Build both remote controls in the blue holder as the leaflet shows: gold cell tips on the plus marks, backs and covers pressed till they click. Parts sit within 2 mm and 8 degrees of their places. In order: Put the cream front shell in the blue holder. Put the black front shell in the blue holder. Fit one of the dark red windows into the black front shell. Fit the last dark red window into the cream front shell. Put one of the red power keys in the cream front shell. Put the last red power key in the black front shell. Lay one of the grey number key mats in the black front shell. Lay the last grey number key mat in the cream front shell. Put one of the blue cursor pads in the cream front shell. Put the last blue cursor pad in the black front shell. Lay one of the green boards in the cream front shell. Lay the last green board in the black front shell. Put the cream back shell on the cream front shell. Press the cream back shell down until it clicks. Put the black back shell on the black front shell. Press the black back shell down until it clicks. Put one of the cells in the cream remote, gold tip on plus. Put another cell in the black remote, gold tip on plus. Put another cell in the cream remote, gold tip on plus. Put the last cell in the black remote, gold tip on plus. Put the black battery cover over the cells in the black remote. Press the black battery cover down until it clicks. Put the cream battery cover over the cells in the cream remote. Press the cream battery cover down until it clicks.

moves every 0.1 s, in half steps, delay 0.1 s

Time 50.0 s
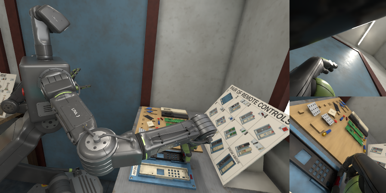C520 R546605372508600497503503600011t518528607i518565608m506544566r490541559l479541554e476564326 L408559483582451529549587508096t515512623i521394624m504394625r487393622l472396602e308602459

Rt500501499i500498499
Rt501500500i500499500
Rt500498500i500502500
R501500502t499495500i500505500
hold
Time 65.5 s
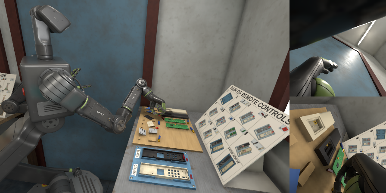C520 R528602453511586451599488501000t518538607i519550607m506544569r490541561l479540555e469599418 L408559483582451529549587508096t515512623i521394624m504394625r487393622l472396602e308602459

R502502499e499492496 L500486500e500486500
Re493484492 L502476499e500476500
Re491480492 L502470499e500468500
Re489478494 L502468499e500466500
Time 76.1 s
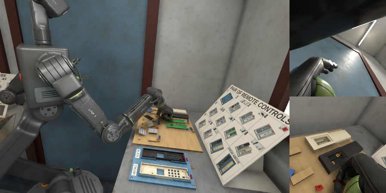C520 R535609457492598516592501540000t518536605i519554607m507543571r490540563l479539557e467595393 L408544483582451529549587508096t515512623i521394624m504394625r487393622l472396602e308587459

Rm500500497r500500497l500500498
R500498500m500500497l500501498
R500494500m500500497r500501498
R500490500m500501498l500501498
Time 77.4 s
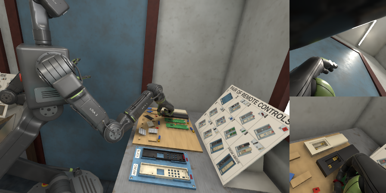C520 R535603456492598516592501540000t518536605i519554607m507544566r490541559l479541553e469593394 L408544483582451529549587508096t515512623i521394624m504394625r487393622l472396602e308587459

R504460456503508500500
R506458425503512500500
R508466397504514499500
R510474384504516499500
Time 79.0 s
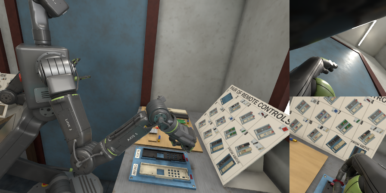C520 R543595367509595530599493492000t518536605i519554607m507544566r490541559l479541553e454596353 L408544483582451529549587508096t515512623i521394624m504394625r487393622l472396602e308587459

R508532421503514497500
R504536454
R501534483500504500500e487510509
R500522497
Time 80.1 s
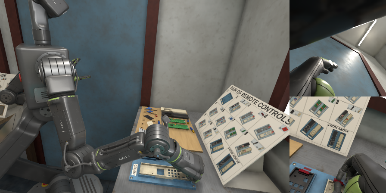C520 R544604351513594531598492483000t518536605i519554607m507544566r490541559l479541553e451598353 L408544483582451529549587508096t515512623i521394624m504394625r487393622l472396602e308587459

hold
hold
R501502504499500498500
R503508503
R501508502500500497500
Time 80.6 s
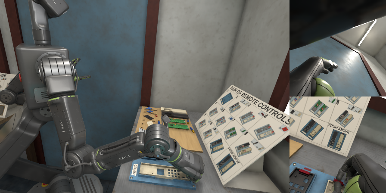C520 R544604352513594531598492484000t518536605i519554607m507544566r490541559l479541553e450598353 L408544483582451529549587508096t515512623i521394624m504394625r487393622l472396602e308587459

R501504502
R500500503500500500500t500502500i501497498r499501499
hold
hold
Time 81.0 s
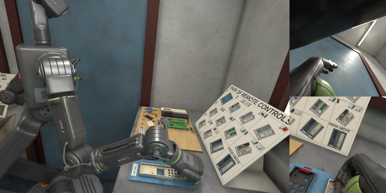C520 R544606352514594531598491484000t517536606i519554607m507544566r490542559l479541553e450599354 L408544483582451529549587508096t515512623i521394624m504394625r487393622l472396602e308587459

R500498500
hold
R500500500497500500500
R501500502493500501500
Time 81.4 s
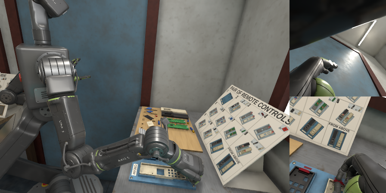C520 R544606351514594531598491484000t517536606i519554607m507544566r490542559l478541553e449599353 L408544483582451529549587508096t515512623i521394624m504394625r487393622l472396602e308587459

R501500502489500502500
R501500504481502503500
R501500504480500502500
R501500504484500500500
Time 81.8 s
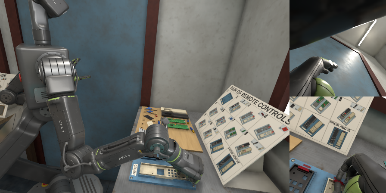C520 R544606351513597521598491484000t517536606i519554607m507544566r490542559l478541553e450598352 L408544483582451529549587508096t515512623i521394624m504394625r487393622l472396602e308587459

hold
R501500502497500500500
hold
hold
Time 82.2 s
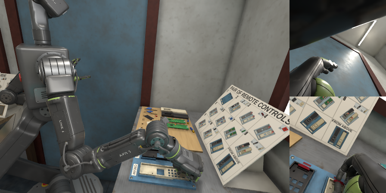C520 R544606351513598516598490485000t517536606i519554607m507544566r490542559l478541553e449598352 L408544483582451529549587508096t515512623i521394624m504394625r487393622l472396602e308587459

R500498503i500498499
Rt500501500i500499500
Rt500499500i500501500
Rt500496501i500503500
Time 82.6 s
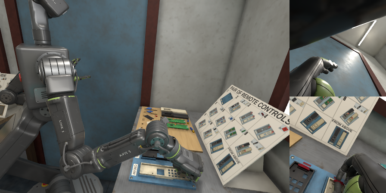C520 R544606351513598516598490485000t517536606i519554608m507544566r490542559l478541553e449598352 L408544483582451529549587508096t515512623i521394624m504394625r487393622l472396602e308587459

Rt500496501i500504499
Rt500497500i500503500
Rt500500499i499504500m500499503r500500502l500499502
Rm500499505r500500503l500499504
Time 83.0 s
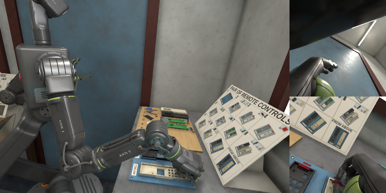C520 R544606351513598516598490485004t517532606i519558607m507544567r490542559l478540554e449598352 L408544483582451529549587508096t515512623i521394624m504394625r487393622l472396602e308587459

Rt500501500m499500506r500500504
R500494503l501499504
R501490502i500500501r500500502
R502482499m500500502r500500502
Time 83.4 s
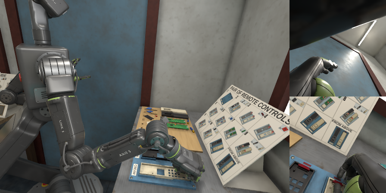C520 R544606351513598516598490485004t517533606i518561608m506544573r490542563l479539559e450598352 L408544483582451529549587508096t515512623i521394624m504394625r487393622l472396602e308587459

R500476494
R498478489r500499501
R497484484r500499501
hold
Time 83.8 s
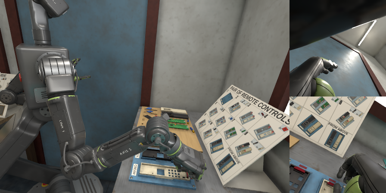C520 R544602348513598516598490485004t517533606i518561608m506544574r490541565l479539559e451597350 L408544483582451529549587508096t515512623i521394624m504394625r487393622l472396602e308587459

R500498497r500499501
hold
hold
R497474518498498501500t500496500i499504499
R490450540497494503500
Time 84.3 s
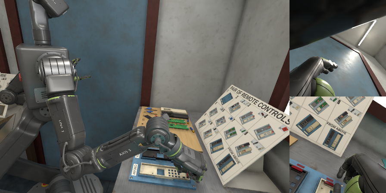C520 R544601348512598516598490485004t517533606i518561608m506544574r490540566l479539559e452596350 L408544483582451529549587508096t515512623i521394624m504394625r487393622l472396602e308587459

R481450578495486504500
R473466614495480507500i500501500
R470480633495478507500
R470490636494478505500
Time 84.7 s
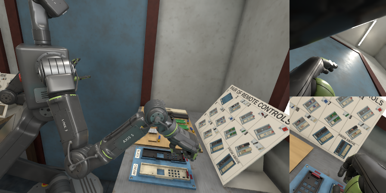C520 R539592367508599513600493496009t517530606i518565607m506544574r490540566l479539559e456595352 L408544483582451529549587508096t515512623i521394624m504394625r487393622l472396602e308587459

R467498635492478507500
R467504635492478507500
R469510634494478505500
R470514633494478505500
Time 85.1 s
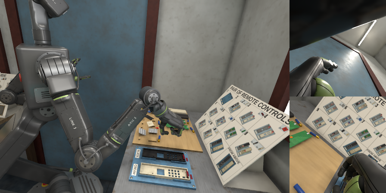C520 R532592395502600508599497513009t517530606i518565607m506544574r490540566l479539559e461596361 L408544483582451529549587508096t515512623i521394624m504394625r487393622l472396602e308587459

R473522617493480504500
R477530601494482502500
R484536567498488501500
R492534536500494500500
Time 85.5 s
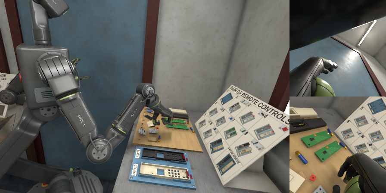C520 R526598419498600503596501527009t517529606i518565607m506544574r490540566l479539559e462598370 L408544483582451529549587508096t515512623i521394624m504394625r487393622l472396602e308587459

R496522514
hold
R500500500
hold
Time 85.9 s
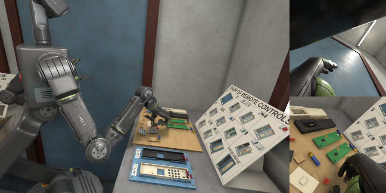C520 R525602422498600503596501528009t517529606i518565607m506544574r490540566l479539559e460599370 L408544483582451529549587508096t515512623i521394624m504394625r487393622l472396602e308587459

hold
hold
hold
R502500499
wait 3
R498504513
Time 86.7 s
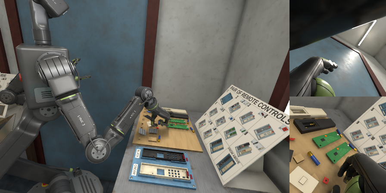C520 R525602421498600503596501528009t517529606i518565607m506544574r490540566l479539559e460599370 L408544483582451529549587508096t515512623i521394624m504394625r487393622l472396602e308587459

R493512522498500501500
R493516522
R496518517
R498518510
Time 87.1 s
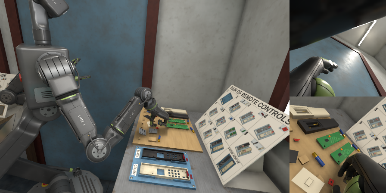C520 R524605425498600503596501528009t517529606i518565607m506544574r490540566l479539559e459600372 L408544483582451529549587508096t515512623i521394624m504394625r487393622l472396602e308587459

R500516503
R501510502
R501506502
hold
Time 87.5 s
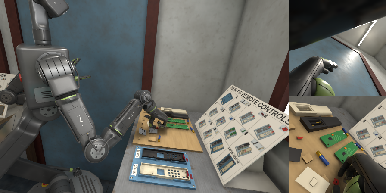C520 R524608426498600503596501528009t517529606i518565607m506544574r490540566l479539559e458600372 L408544483582451529549587508096t515512623i521394624m504394625r487393622l472396602e308587459

hold
hold
Rt500505500i500495500
hold
hold
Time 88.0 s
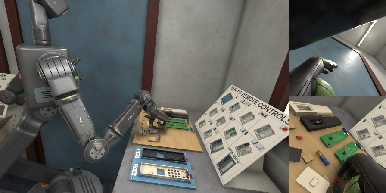C520 R524608426498600503596501528004t517533606i518561608m506544574r490540566l479539559e458600372 L408544483582451529549587508096t515512623i521394624m504394625r487393622l472396602e308587459

Ri500495500
Rt500501500
Rt500497500i500495500
Rt500499499i500499499m500500499
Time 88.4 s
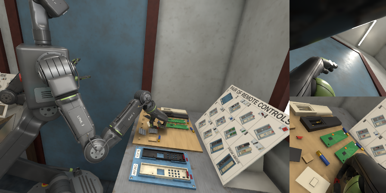C520 R524608426498600503596501528002t517534606i518558608m506544574r490540566l479539559e458600372 L408544483582451529549587508096t515512623i521394624m504394625r487393622l472396602e308587459

Rt500501499m500500497r500501498l500501498
Rt500503499i500498499r500500497
Rm500500497r500500497l501500497
Rm500500497r500500497l500501498
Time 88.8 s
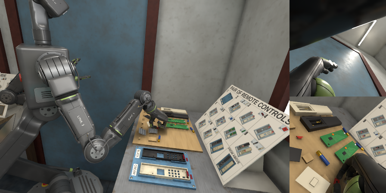C520 R524608426498600503596501528002t517534606i518558608m506544571r490540563l479539557e458600372 L408544483582451529549587508096t515512623i521394624m504394625r487393622l472396602e308587459

Rl500501498
Rm500500498r500501498
R500496500
R500490500
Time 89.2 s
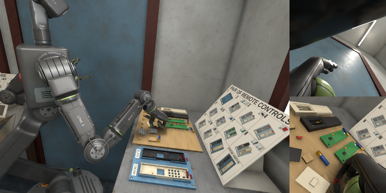C520 R524608425498600503596501528002t517534606i518558608m506544568r490541561l478540555e458600372 L408544483582451529549587508096t515512623i521394624m504394625r487393622l472396602e308587459

R501484502
R501480502
R501476502
R498480501
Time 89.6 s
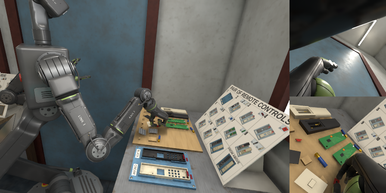C520 R524604425498600503596501528002t517534606i518557608m506544568r490541561l478540555e460599373 L408544483582451529549587508096t515512623i521394624m504394625r487393622l472396602e308587459

R500490503
hold
hold
R500500500
R502488490
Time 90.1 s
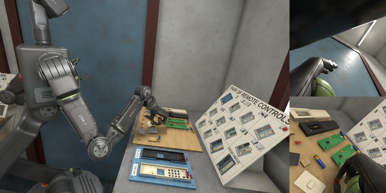C520 R524603426498600503596501528002t517534606i518557608m506544568r490541561l478540555e460599373 L408544483582451529549587508096t515512623i521394624m504394625r487393622l472396602e308587459

R507468472502504499500
R512456444502510496500
R518460412502516493500
R521470391502518490500
